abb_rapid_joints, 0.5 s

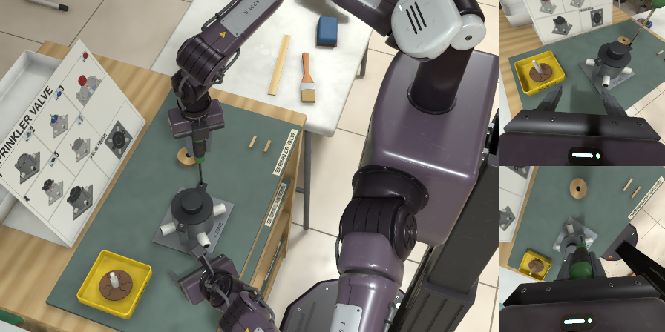R joints 109 10 -112 86 -71 21 38, 492 -4 250, -3 3 -100, -79 -61 0, 29. L joints -27 76 -16 125 -7 -15 -123, 422 218 131, 63 -43 -65, -57 -82 0, 76. Torso joints 817. Base. Camera 91 801 1434, 19 -55 -81, -94 -35 1
T_ROB_R: MoveAbsJ [108.7,9.9,-112.4,86.1,-70.9,21.4,38.4], vmax, fine, tool0;
T_ROB_R: g_MoveTo 28.9;
T_ROB_L: MoveAbsJ [-27.0,76.3,-16.5,125.4,-7.3,-14.7,-123.5], vmax, fine, tool0;
T_ROB_L: g_MoveTo 75.6;
Set_torso [816.9];
Set_base [0.0,0.0,0.0];

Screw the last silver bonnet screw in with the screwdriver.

T_ROB_R: MoveAbsJ [107.5,10.7,-111.0,87.1,-71.2,17.9,98.1], vmax, fine, tool0;
T_ROB_R: g_MoveTo 0.3;
T_ROB_L: MoveAbsJ [-26.9,76.1,-16.6,125.3,-7.4,-14.7,-123.6], vmax, fine, tool0;
Set_base [-0.1,-0.1,0.0];
